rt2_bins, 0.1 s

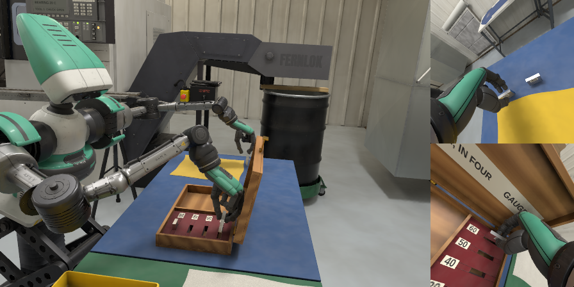R 633 -57 922, -9 -9 -99, 98 17 -10, 4, tips 16 36 124, 24 55 125, 7 55 125, -10 43 56, -22 42 51. L 547 546 923, 5 3 -100, -92 -39 -6, 17, tips 15 -31 124, 24 -63 126, 6 -63 125, -10 -40 66, -21 -39 59. Base. Camera 843 -850 1344, -28 92 -27, 95 31 5

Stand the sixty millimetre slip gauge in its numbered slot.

0 128 128 128 128 128 128 255 128 128 128 128 128 128 128 128 128 128 128 128 128 128 128 128 132 128 128 128 128 211 128 128 128 128 128 128 128 128 128 128 128 128 128 128 128 128 128 128
